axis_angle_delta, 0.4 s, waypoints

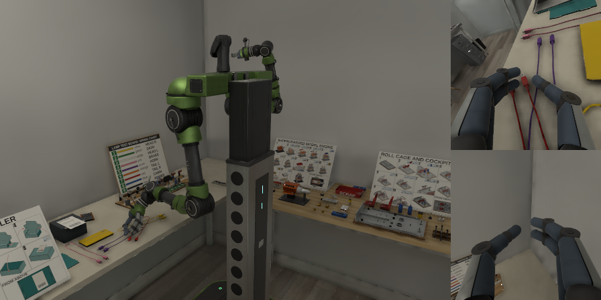R 298 -550 821, 86 -50 -13, -49 -87 8, 15, tips 0 -16 145, 12 16 147, -12 15 147. L 318 362 34, -36 81 -47, 89 15 -42, 18, tips 0 18 146, 12 -17 146, -12 -17 147. Base. Camera -833 1288 804, 53 -80 -26, -83 -55 -1

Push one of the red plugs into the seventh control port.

right position: 0.0 0.0 0.0
left position: -0.9 0.8 -1.8; rotation: 0.81 0.17 -0.56 0.9; gripper: 1.9; thumb: 0.0 0.0 0.0; index: 0.0 0.1 0.0; middle: 0.0 0.0 0.0
base: 0.0 0.0 0.0
